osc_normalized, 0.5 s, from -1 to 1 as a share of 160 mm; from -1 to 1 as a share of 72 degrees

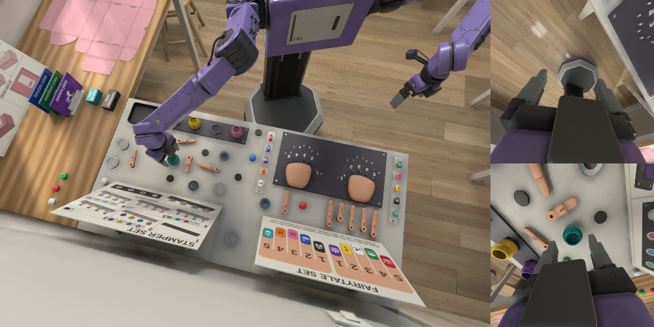R 446 -575 68, 0 0 -100, 81 -59 0, 61. L 400 269 165, 0 0 -100, 27 -96 0, 94. Base. Camera 793 -324 984, -29 2 -96, 14 99 -3

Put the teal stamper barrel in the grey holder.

[0.009, 0.002, -0.248, 0.000, 0.000, 0.000, -0.30, 0.000, 0.000, 0.000, 0.000, 0.000, 0.000, -1.00, 0.000, 0.000, 0.000]
